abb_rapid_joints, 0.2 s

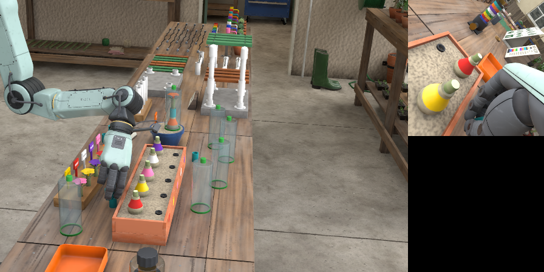R joints 4 9 93 -41 -95 59, 534 -166 76, -18 -10 -98, 28 -96 5, 2, tips 22 45 147, 29 59 148, 7 73 150, -14 49 74. Torso joints 743. Base. Camera 1089 -1469 817, -21 90 -37, 97 25 5
MoveAbsJ [4.0,9.0,93.4,-41.1,-95.0,59.4], vmax, fine, tool0;
g_MoveTo 1.8;
Set_thumb [21.8,44.9,147.2];
Set_index [29.3,58.5,147.7];
Set_middle [7.4,73.1,149.9];
Set_ring [-13.7,48.7,74.3];
Set_torso [743.1];
Set_base [0.0,0.0,0.0];

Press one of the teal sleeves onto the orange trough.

MoveAbsJ [0.6,5.3,100.2,-40.1,-93.4,53.0], vmax, fine, tool0;
g_MoveTo 0.0;
Set_thumb [19.8,60.8,141.2];
Set_index [28.3,53.5,145.7];
Set_middle [7.4,59.1,143.9];
Set_ring [-13.7,49.8,71.2];
Set_base [-0.1,0.0,0.0];
